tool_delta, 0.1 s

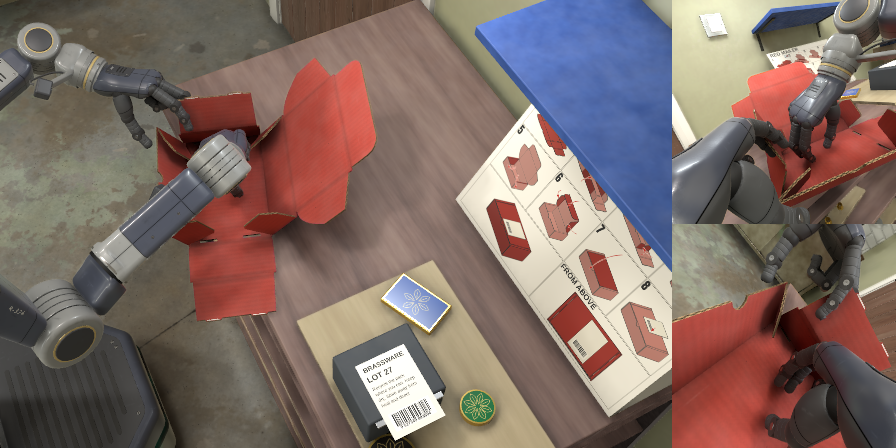R -173 1098 793, 22 97 12, -39 -2 92, 32, tips 15 23 124, 24 69 125, 6 70 125, -10 40 66, -22 39 59. L -283 1049 856, 46 80 -39, -88 47 -9, 71, tips 15 -5 125, 24 -92 125, 3 -91 125, -10 -40 66, -21 -39 60. Base. Camera 1878, 0 84 54, 100 0 0

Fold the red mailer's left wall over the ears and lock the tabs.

R507505513500501491513t500500500i504524501m500500500r500500500l500500500 L507507501502497493498t500499500i497501500m508502500r500501500l500500500 B500500500
